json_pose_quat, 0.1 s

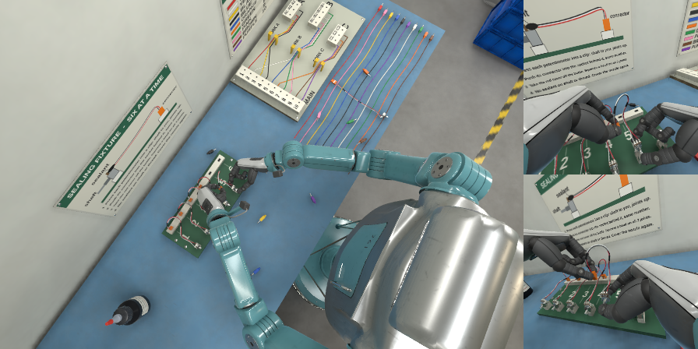R 534 -24 64, 7 86 -50, 99 -10 -4, 8, tips 15 30 124, 16 62 126, 6 45 62. L 569 12 109, 2 -50 -86, -100 3 -5, 0, tips 15 -38 124, 16 -55 125, 6 -44 63. Base. Camera 369 88 1139, 10 -17 -98, -87 -49 0
{"right": {"position": [0.534, -0.024, 0.064], "rotation": [0.345, -0.650, -0.574, -0.359], "gripper": 0.008, "thumb": [0.015, 0.030, 0.124], "index": [0.016, 0.062, 0.126], "middle": [0.006, 0.045, 0.062]}, "left": {"position": [0.569, 0.012, 0.109], "rotation": [0.171, 0.668, -0.697, 0.197], "gripper": 0.000, "thumb": [0.015, -0.038, 0.124], "index": [0.016, -0.055, 0.125], "middle": [0.006, -0.044, 0.063]}, "base": [0.000, 0.000, 0.000]}

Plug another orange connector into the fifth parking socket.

{"right": {"position": [0.534, -0.025, 0.049], "rotation": [0.346, -0.651, -0.573, -0.359], "gripper": 0.000, "thumb": [0.016, 0.044, 0.120], "index": [0.017, 0.048, 0.121]}, "left": {"position": [0.552, 0.010, 0.100], "rotation": [0.170, 0.668, -0.698, 0.197], "thumb": [0.017, -0.052, 0.119], "index": [0.019, -0.041, 0.119]}}
